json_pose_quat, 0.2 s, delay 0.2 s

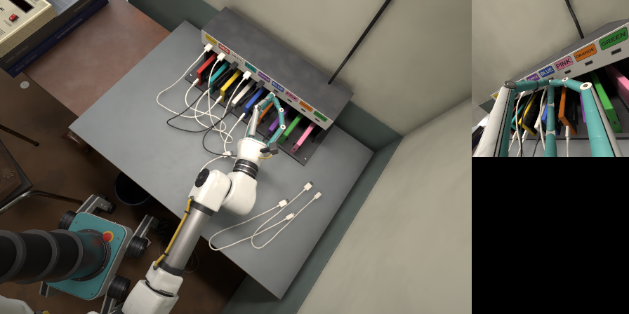R 602 -479 146, 100 -1 -6, -5 -48 -88, 3, tips 0 -10 199, 5 3 198, -7 5 199. Base. Camera 180 -464 841, 32 3 -95, 33 -94 8
{"arm": {"position": [0.602, -0.479, 0.146], "rotation": [0.348, -0.623, 0.375, -0.592], "gripper": 0.003, "thumb": [0.000, -0.010, 0.199], "index": [0.005, 0.003, 0.198], "middle": [-0.007, 0.005, 0.199]}, "base": [0.000, 0.000, 0.000]}

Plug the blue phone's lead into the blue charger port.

{"arm": {"position": [0.606, -0.482, 0.146], "rotation": [0.361, -0.627, 0.369, -0.583], "gripper": 0.000, "thumb": [0.000, 0.001, 0.195], "index": [-0.008, -0.005, 0.192], "middle": [0.007, -0.004, 0.193]}}
